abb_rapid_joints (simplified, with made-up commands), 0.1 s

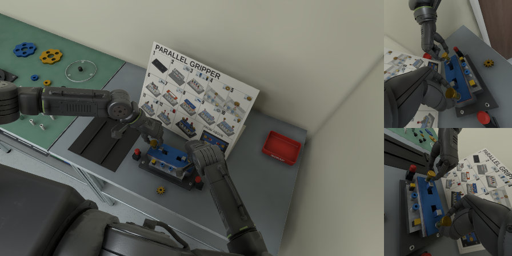R joints 8 44 -35 107 36 -51 5, 443 -198 99, -1 -2 -100, 84 54 -1, 11, tips 12 23 104, 12 55 105, 5 36 55, -8 34 50, -18 33 45. L joints 54 18 -87 78 73 -43 -27, 464 -57 100, 0 3 -100, -14 99 3, 10, tips 12 -23 104, 14 -56 105, 5 -36 54, -8 -33 49, -18 -33 44. Torso joints 934. Base. Camera 70 -265 876, 53 11 -84, 28 -96 6
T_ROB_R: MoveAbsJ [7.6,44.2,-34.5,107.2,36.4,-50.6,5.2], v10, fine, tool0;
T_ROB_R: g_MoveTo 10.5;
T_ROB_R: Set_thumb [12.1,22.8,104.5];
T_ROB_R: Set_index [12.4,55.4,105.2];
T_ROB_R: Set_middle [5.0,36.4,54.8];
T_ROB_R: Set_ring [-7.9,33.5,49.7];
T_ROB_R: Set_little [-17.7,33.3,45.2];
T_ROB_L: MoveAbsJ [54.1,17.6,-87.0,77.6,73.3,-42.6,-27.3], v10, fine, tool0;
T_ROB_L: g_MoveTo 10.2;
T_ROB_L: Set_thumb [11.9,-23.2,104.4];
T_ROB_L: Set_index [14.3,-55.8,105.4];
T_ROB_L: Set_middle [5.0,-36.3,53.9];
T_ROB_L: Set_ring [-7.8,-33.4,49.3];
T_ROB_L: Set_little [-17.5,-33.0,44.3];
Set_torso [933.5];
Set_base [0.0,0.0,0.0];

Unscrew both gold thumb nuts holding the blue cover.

T_ROB_R: MoveAbsJ [21.7,48.8,-45.2,95.0,77.1,-52.0,-48.2], v600, fine, tool0;
T_ROB_R: g_MoveTo 0.0;
T_ROB_R: Set_thumb [14.0,40.5,99.1];
T_ROB_R: Set_index [15.1,37.7,99.4];
T_ROB_R: Set_middle [5.0,36.9,53.3];
T_ROB_R: Set_ring [-7.9,34.0,48.8];
T_ROB_R: Set_little [-17.7,34.2,43.5];
T_ROB_L: MoveAbsJ [41.7,18.7,-77.5,90.1,26.9,-51.5,30.3], v500, fine, tool0;
T_ROB_L: g_MoveTo 0.0;
T_ROB_L: Set_thumb [16.1,-42.2,98.5];
T_ROB_L: Set_index [15.9,-38.2,99.4];
T_ROB_L: Set_middle [5.0,-36.8,53.4];
T_ROB_L: Set_ring [-8.8,-34.4,47.4];
T_ROB_L: Set_little [-17.5,-34.0,43.5];
Set_base [0.0,0.1,0.0];
